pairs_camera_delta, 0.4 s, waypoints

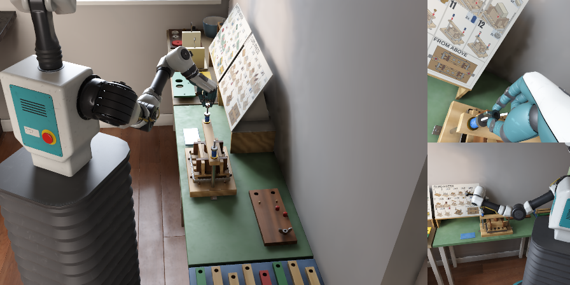R -24 -154 1867, 0 84 54, 99 8 -12, 3, tips 16 34 124, 16 59 126, 7 45 63, -10 43 56, -22 41 51. Base. Camera 1195, 3 -82 -57

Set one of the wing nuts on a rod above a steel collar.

position x=-1 y=+9 z=+6 grip=-3 thumb thumb_x=+2 thumb_y=+14 thumb_z=-4 index index_x=+1 index_y=-15 index_z=-6 middle middle_x=+0 middle_y=+0 middle_z=+0 ring ring_x=+0 ring_y=+0 ring_z=+0 little little_x=+0 little_y=+0 little_z=+0 | base forward=+0 left=+0 turn_left=+0.0
